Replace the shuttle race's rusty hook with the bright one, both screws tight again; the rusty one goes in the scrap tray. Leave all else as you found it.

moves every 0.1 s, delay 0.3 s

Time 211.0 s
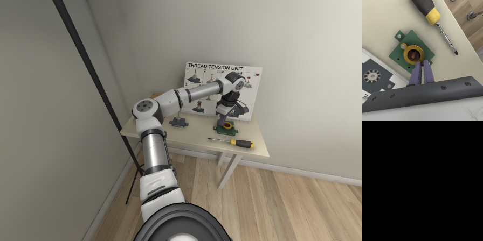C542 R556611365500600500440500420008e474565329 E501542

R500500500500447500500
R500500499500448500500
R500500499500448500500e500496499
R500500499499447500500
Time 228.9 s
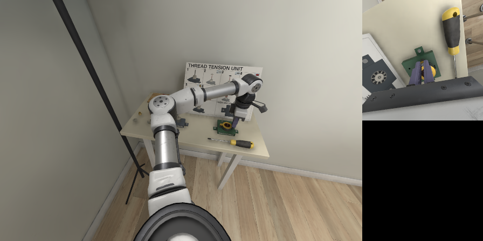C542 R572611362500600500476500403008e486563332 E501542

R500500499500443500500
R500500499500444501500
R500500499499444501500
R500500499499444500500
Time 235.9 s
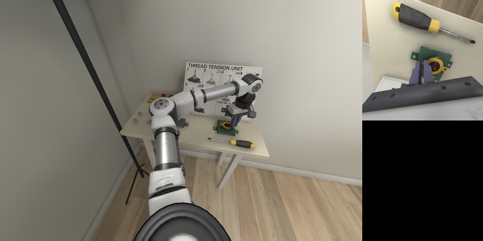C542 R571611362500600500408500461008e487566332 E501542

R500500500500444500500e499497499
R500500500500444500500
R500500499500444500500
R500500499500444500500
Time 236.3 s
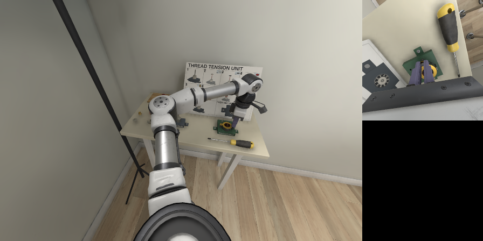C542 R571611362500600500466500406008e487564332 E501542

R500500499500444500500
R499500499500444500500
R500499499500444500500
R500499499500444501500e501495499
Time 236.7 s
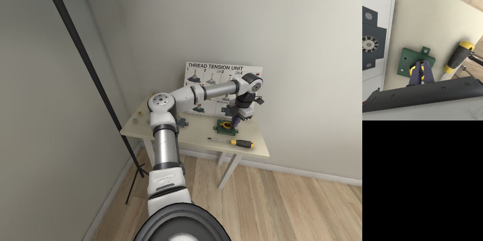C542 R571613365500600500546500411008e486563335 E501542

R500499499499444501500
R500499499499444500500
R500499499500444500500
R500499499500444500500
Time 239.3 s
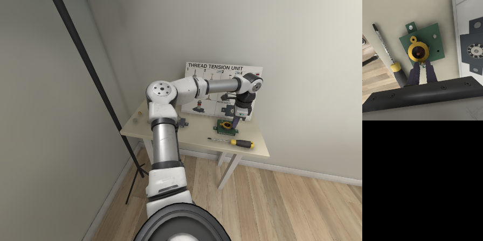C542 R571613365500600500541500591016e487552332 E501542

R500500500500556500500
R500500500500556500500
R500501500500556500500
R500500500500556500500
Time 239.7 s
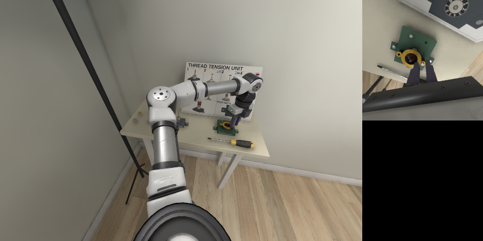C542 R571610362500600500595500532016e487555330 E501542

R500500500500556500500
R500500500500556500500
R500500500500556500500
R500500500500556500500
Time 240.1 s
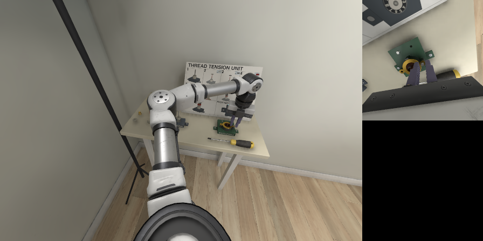C542 R571610362500600500588500452016e486558331 E501542

R500500500500556500500
R500500500500556500500e501510502
R500500500500556500500
R500501500499556500500
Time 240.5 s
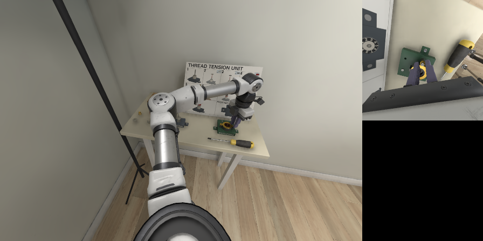C542 R571610362500600500524500403016e486561331 E501542

R500500500499556500500
R500500500500556500500
R500500500500556500500
R500500500500556500500
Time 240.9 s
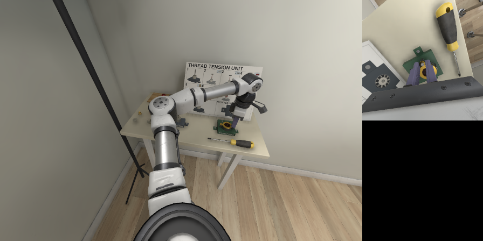C542 R571610362500600500445500416016e487564332 E501542

R500500500500556500500
R500500500500556500500
R500500500500556500500
R500500500500556500500
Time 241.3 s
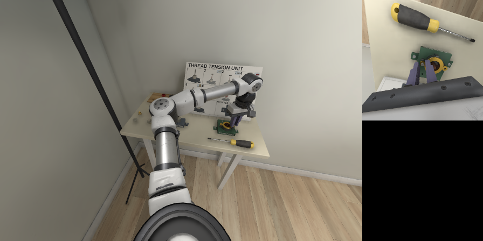C542 R571610362500600500401500484016e487566332 E501542

R500500500500556500500e501507501
R500500500500553500500
R500500500500533500500
R500500500500512500500
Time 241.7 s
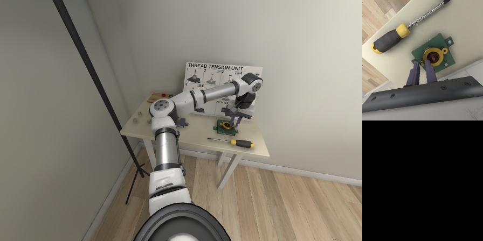C542 R571610362500600500421500562016e487567332 E501542

hold
R500500500500500500484
hold
hold
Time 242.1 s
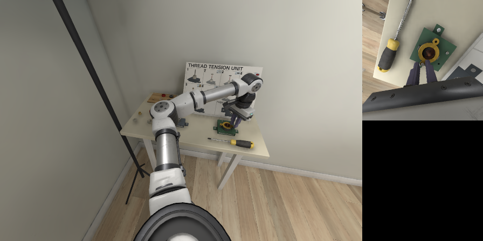C542 R571611362500600500452500588016e487569333 E501542

hold
hold
hold
R500500499500496500500
R500500499500477500500
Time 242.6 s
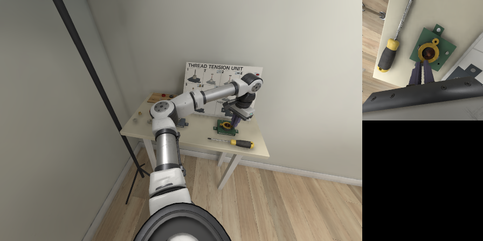C542 R571610362500600500452500587008e487569333 E501542

R500500499500457500500
R500500499499446500500
R500500499499443500500
R500500499500443500500
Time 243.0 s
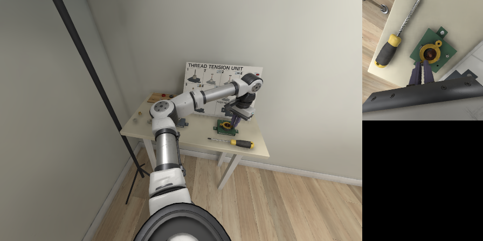C542 R571610362500600501433500575008e487569332 E501542

R500500499500444500500
R500500499500444500500
R500500499499443500500e501498500
R500500499499443500500
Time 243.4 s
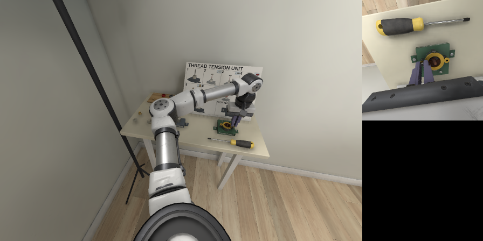C542 R571610362500600501400500502008e487567332 E501542

R500500499500443500500
R500500499500443500500
R500500499500443500500
R500500499500444500500
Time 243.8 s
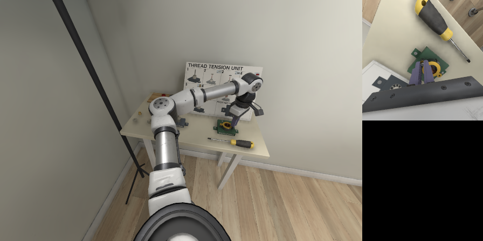C542 R571610362500600500431500428008e487565332 E501542

R500500499500444500500
R500500499500443500500e499496499
R500500499500443500500
R500500499499443500500
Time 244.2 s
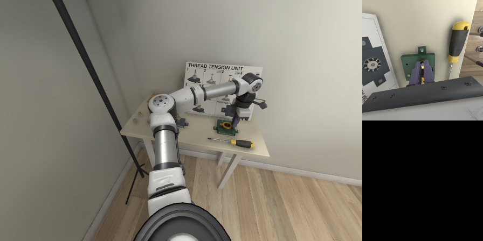C542 R571610362500600500506500400008e486562331 E501542

R500500499499443500500
R500500499500444500500
R500500499500444500500
R500500499500444500500
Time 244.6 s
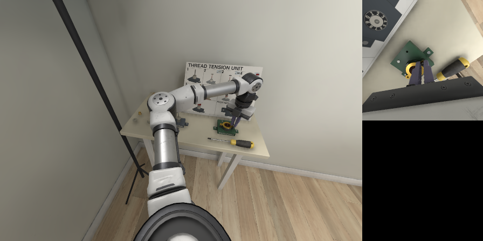C542 R571610362500600500578500437008e486560331 E501542

R500500499500443500500
R500500499500443500500
R500500499499444500500e500493498
R500500499499444500500
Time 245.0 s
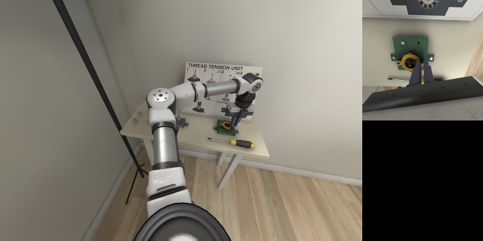C542 R571610362500600500599500515008e486556330 E501542

R500500499500443500500
R500500499500443500500
R500500499499448500500
R500500499499467500500
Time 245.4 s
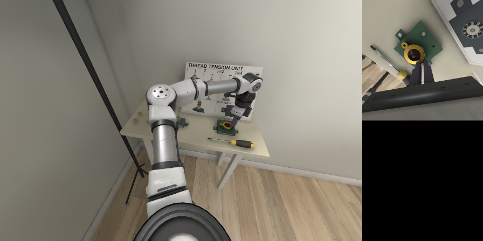C542 R571610362500600500556500583008e486552329 E501542

hold
hold
hold
R500500499500500500510
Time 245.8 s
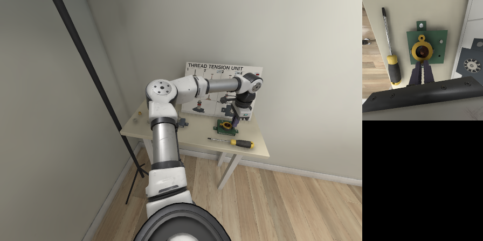C542 R571610362500600500499500600008e487548328 E501542

R500500499500500500508
hold
R500500499499500500500
hold
hold
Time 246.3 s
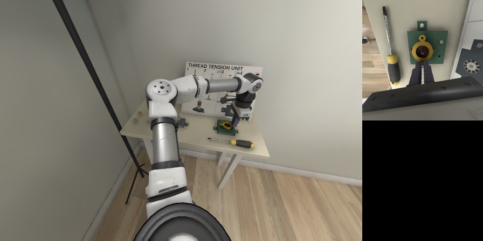C542 R571610362500600501498499600008e487548328 E501542

R500500501500512500500
R500500501500534500500
R500500500500550500500
R500500500500556500500e499514504
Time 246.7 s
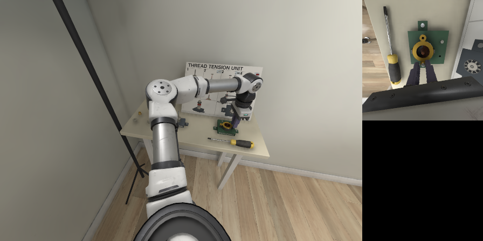C542 R571610362500600500500500600016e487548328 E501542

R500500500500556500500
R500500500500556500500
R500500500500556500500
R500500500500556500500
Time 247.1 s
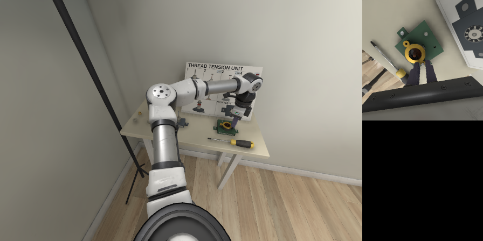C542 R571610362500600500566500575016e487552329 E501542

R500501500500556500500
R500501499500556500500
R501500500500556499500
R500500500500556499500
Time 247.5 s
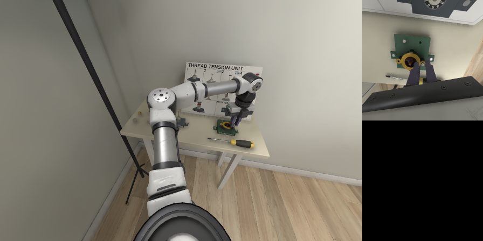C542 R571610362500600500600500502016e487556330 E501542

R499500500500556500500
R500500500500556500500
R501500500500556500500
R500500500500556500500e501510502
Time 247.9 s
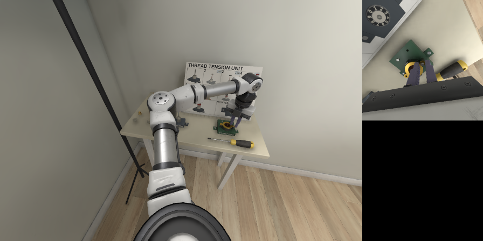C542 R571610362500600500569500428016e486559331 E501542

R500500500500556500500
R500500500500556500500
R500500500500556500500
R500500500500556500500
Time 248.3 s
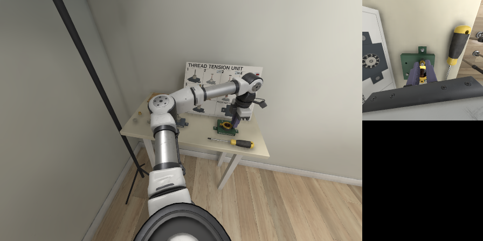C542 R571610362500600500494500400016e486563332 E501542

R500500500500556500500
R500500500500557500500
R500500500500557500500
R500500500500556500500
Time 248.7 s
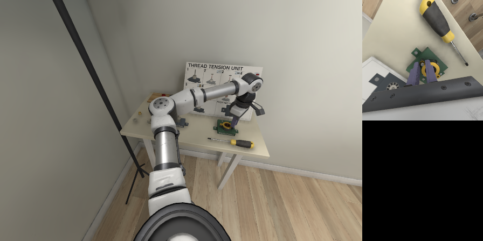C542 R571610362500600500422500437016e487565332 E501542

R500500500500556500500
R500500500500556500500
R500500500500556500500e501508501
R500500500500556500500
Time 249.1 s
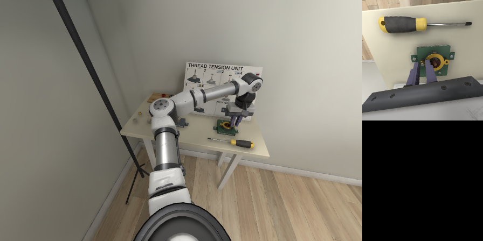C542 R571610362500600500401500515016e487567332 E501542

R500501500500543500500
R500500500500521500500
R500500500500506500500
hold
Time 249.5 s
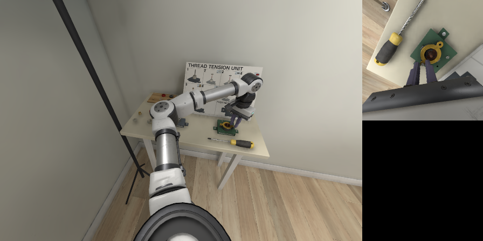C542 R571610362500600500443500582016e487569333 E501542

R500500500500500500484
hold
hold
hold
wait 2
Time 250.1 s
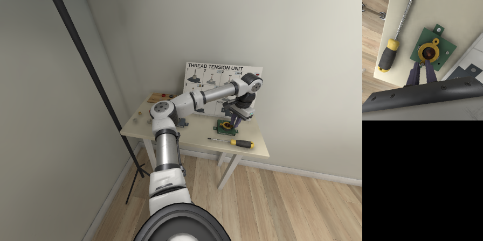C542 R571610362500600500452500588016e487569333 E501542

R500500499500488500500
R500500499500466500500
R500500499500449500500
R500500499500444500500
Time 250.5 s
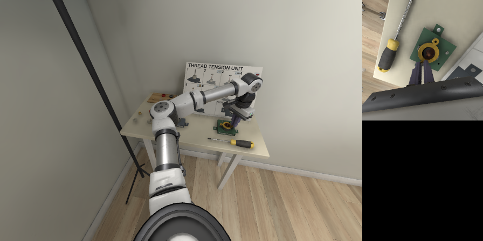C542 R571610362500600500452500588008e487569333 E501542

R500500499499444500500
R500500499499443500500
R500500499499443500500
R500500499500443500500
